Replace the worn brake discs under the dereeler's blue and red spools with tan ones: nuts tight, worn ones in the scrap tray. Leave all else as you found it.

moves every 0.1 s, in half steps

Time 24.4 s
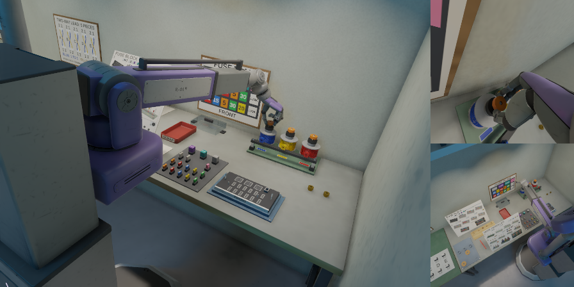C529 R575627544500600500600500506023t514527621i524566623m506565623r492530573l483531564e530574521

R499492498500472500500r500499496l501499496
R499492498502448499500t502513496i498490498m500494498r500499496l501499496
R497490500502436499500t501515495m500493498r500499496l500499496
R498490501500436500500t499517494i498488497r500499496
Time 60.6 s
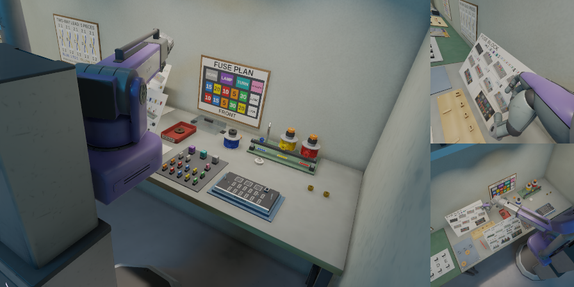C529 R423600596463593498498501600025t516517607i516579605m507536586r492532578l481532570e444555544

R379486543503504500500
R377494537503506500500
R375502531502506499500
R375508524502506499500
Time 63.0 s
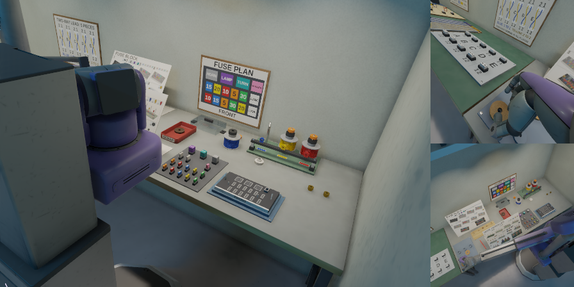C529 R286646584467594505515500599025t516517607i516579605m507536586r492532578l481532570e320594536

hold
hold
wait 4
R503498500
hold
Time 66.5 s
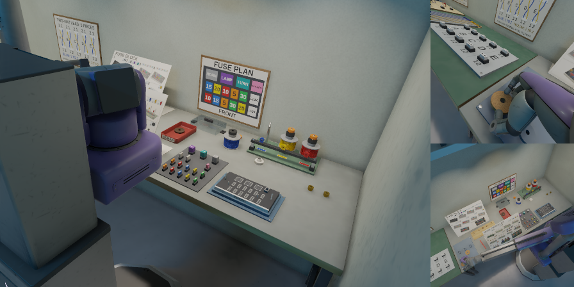C529 R288655585466594505515500599017t517522606i517575605m507532577r492529570l484531561e321603537

R502468499m500499496r500499496l500500497
R502454499m500500497r500500496
R502428499
R502402499t500515495m500501498r500500497
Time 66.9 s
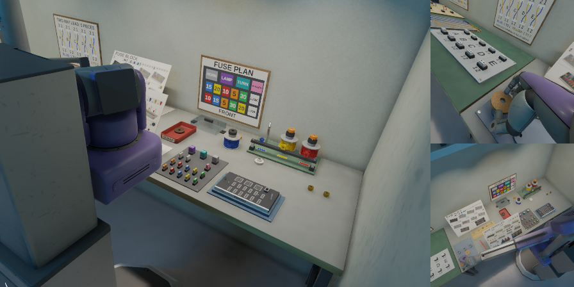C529 R288646585466594505515500599017t517521606i517575605m507532573r492529566l483531557e322594536

R502380499
R502370499i503484493m500501498r500500497
R503364500
R510364500500502500500
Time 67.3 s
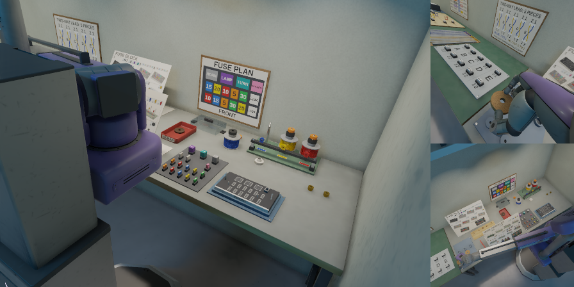C529 R288619585466594505515500599017t517521606i517575605m507533571r492528565l483531557e322571536

R534374503500504500500
R562390508500508500500
R596426511500512500500
R620462514500514500500
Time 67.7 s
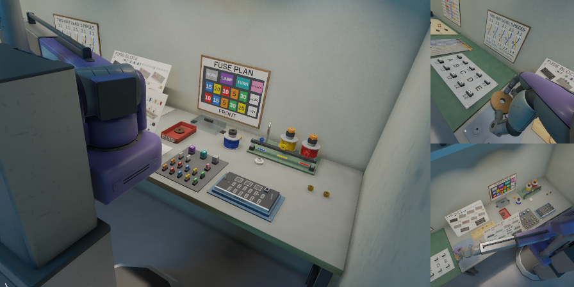C529 R301596587467594507521500598017t517521606i517575605m507533570r492528564l483531557e332552536

R632492518500516500500
R636506517500518500500
R632512515500518500500
R632512515500516500500
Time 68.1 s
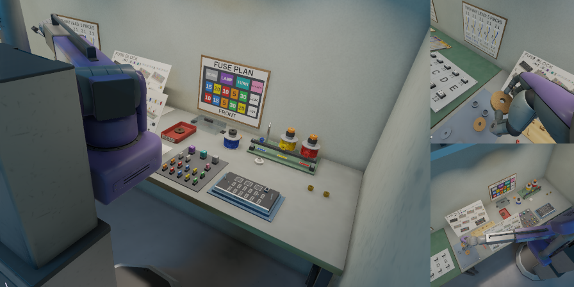C529 R329597590467594511533500595017t517521606i517575605m507533570r492528564l483531557e354552536

R633514517499516498500
R635514516499518498500
R636512513502518499500
R635512508502518499500
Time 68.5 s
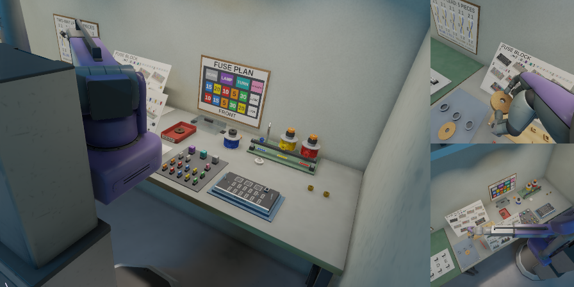C529 R357599594469594515544500590017t517521606i517575605m507533570r492528564l483531557e376554537

R634512507499516498500
R624512504499516498500
R579508501
R527502501
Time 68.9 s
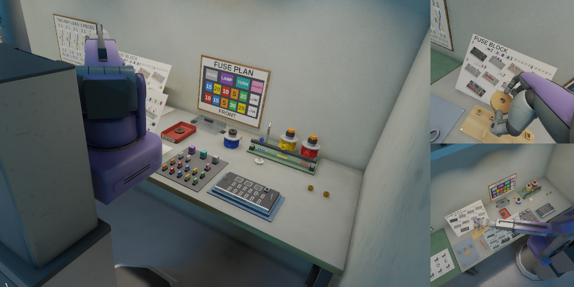C529 R381602595470594518553500585018t517521606i517575605m507533570r492528564l483531557e393557537

R503498500
R499498498502502499500
hold
hold
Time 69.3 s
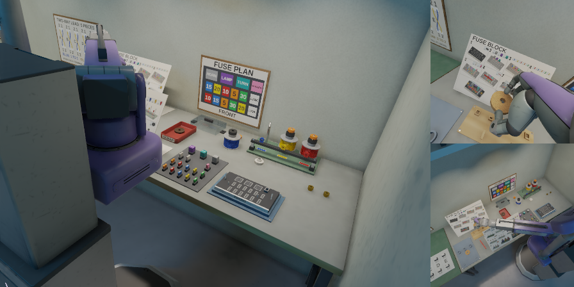C529 R381602595471594519553500585018t517521606i517575605m507533570r492528564l483531557e393557537

R558502499500508500500
R613508497500514500500
R637512494500516500500
R635512494500518500500
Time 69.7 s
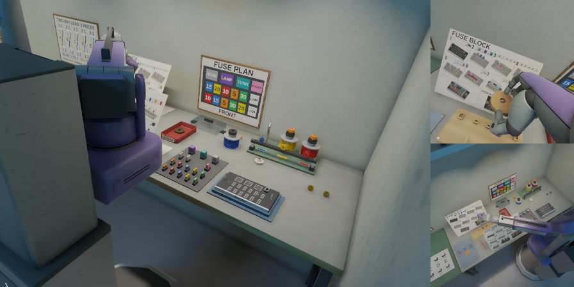C529 R400604595472594521560500580018t517521606i517575605m507533570r492528564l483531557e406558536

R634514489499518498500
R633512485499518498500
R635512484500518500500
R636512481500518500500
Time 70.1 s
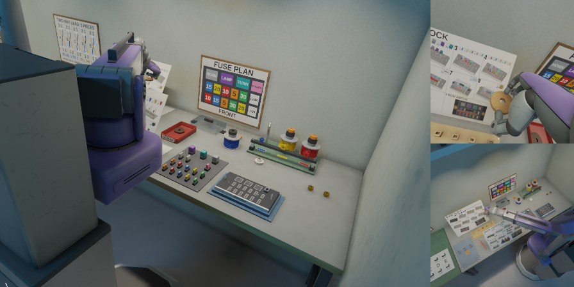C529 R428607593475594524570500572018t517521606i517575605m507533570r492528564l483531557e426561533

R634512480500518497500
R632512476500518497500t500515496i502483492m500500499
R630512473499518498500
R632512469499518498500
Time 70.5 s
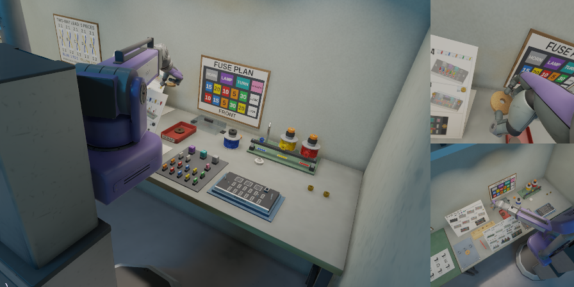C529 R456610588478594527578500562018t516521607i517575605m507533570r492528564l483531557e446563530

R632512466500518500500
R630512466502518499500
R627512462500518497500
R628512460499518498500
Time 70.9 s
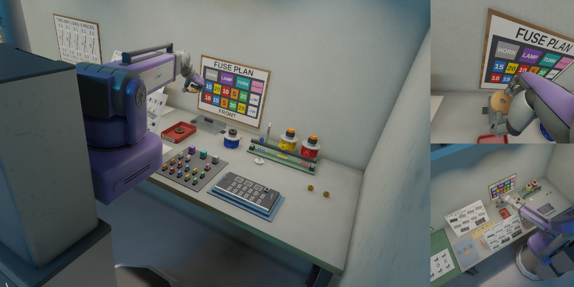C529 R484613581482594530585500552018t516521607i517575605m507533570r492528564l483531557e465565525

R628512457499518498500
R626512454499518498500
R627512451499518498500
R627512448502518499500
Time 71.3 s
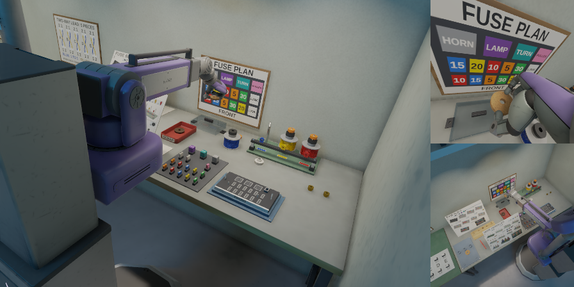C529 R512616572485594531591501541018t516520607i517575605m507533570r492528564l483531557e484568519

R624512448502518499500
R623512446499518498500
R623512446499518498500
R623512446499518498500
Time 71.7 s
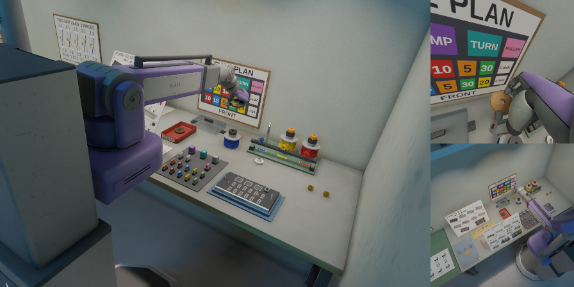C529 R538619561489594533596501529018t516520607i517575605m507533570r492528564l483531557e503570513

R622512444499518498500
R620512445499516498500
R609510451500516497500
R597508457500514497500
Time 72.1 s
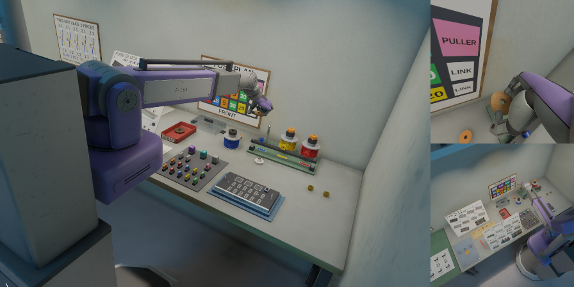C529 R563621550493594534598501518018t516520607i517575605m507533570r492528564l483531557e522573507

R573506469499510498500
R548504478499508498500
R524502488
hold
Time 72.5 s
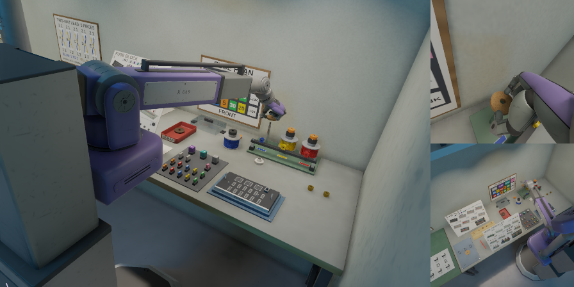C529 R575623545496594534599500512018t516520607i517575605m507533570r492528564l483531557e531574504

R499498498500500500500
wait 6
R499498498
hold
hold
R498508497
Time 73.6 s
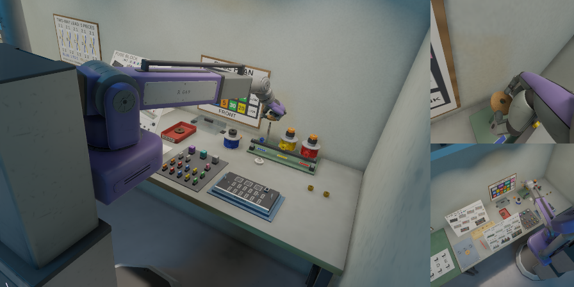C529 R575623545496594534599500512018t516520607i517575605m507533570r492528564l483531557e531574504

R497516495
R498520497
R500518497
R500516497
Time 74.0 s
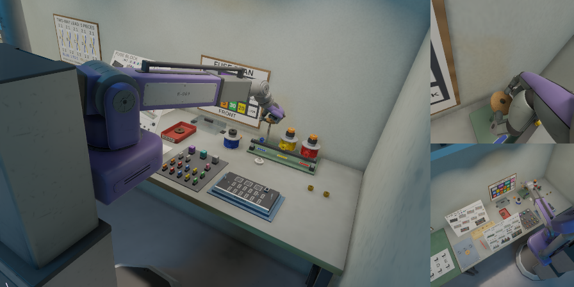C529 R574626545496594534599500512018t516520607i517575605m507533570r492528564l483531557e531577504

R499518498
R499522498
R499524498
R499526498
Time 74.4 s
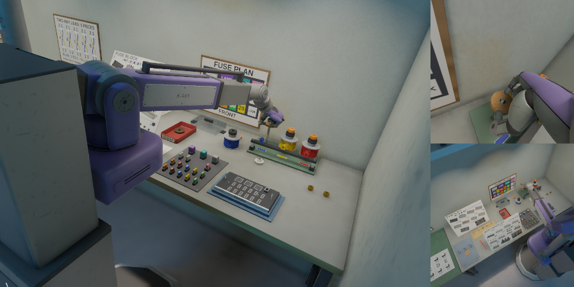C529 R574632544496594534599500512017t516521607i517574605m507533570r492528564l483531557e531581504

R500528500
R499544498
R499554498
R499562498
